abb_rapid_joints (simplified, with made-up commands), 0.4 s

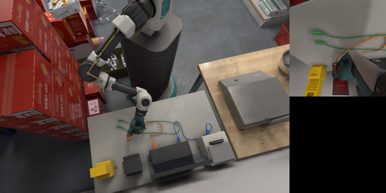R joints -39 62 114 -1 -80 -43, 244 -604 931, 3 -99 -10, 28 10 -95, 0, tips 14 36 124, 16 57 126, 7 45 63, -10 43 56, -22 41 51. Torso joints 408. Base. Camera 412 -649 1844, -23 29 -93, 82 58 -3
MoveAbsJ [-38.7,61.8,114.0,-0.8,-80.0,-43.4], v10, fine, tool0;
g_MoveTo 0.0;
Set_thumb [13.5,36.5,124.4];
Set_index [15.8,57.1,125.9];
Set_middle [6.7,44.7,62.5];
Set_ring [-9.7,42.6,56.0];
Set_little [-21.7,41.5,51.0];
Set_torso [408.5];
Set_base [0.0,0.0,0.0];

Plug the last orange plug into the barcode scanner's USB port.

MoveAbsJ [-33.1,57.8,106.5,-0.1,-74.8,-63.2], v100, fine, tool0;
Set_thumb [16.6,61.5,113.4];
Set_index [20.8,32.1,113.9];
Set_ring [-9.8,42.8,55.9];
Set_little [-21.3,41.5,50.9];
